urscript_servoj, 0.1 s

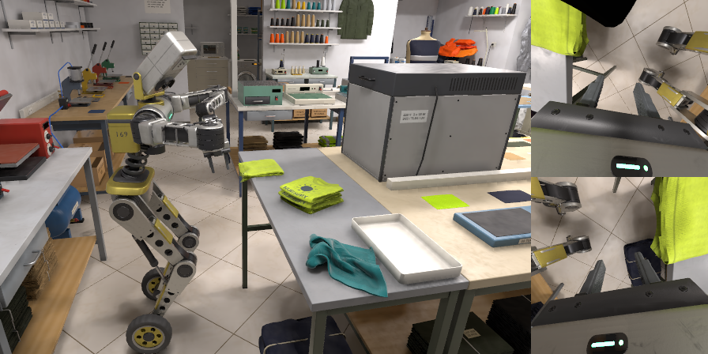R joints 95 39 -95 136 81 -81 -1, 316 -85 901, 16 11 -98, 98 13 17, 53. L joints 96 29 -92 137 82 -86 25, 292 53 917, 20 -8 -98, -97 -12 -19, 53. Torso joints 355. Base. Camera 332 -1552 1457, 11 92 -38, 99 -11 2
servoj([1.6525, 0.6865, -1.6612, 2.3650, 1.4131, -1.4071, -0.0116]) # right
rq_move(132) # right
servoj([1.6781, 0.5087, -1.6091, 2.3947, 1.4231, -1.4999, 0.4352]) # left
rq_move(132) # left
set_torso([0.355])
set_base([0.000, 0.000, 0.0000])

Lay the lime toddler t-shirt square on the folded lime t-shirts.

servoj([1.6123, 0.7158, -1.7103, 2.3702, 1.2419, -1.3704, -0.0063]) # right
rq_move(120) # right
servoj([1.6613, 0.5178, -1.6688, 2.4135, 1.2595, -1.4929, 0.4458]) # left
rq_move(120) # left
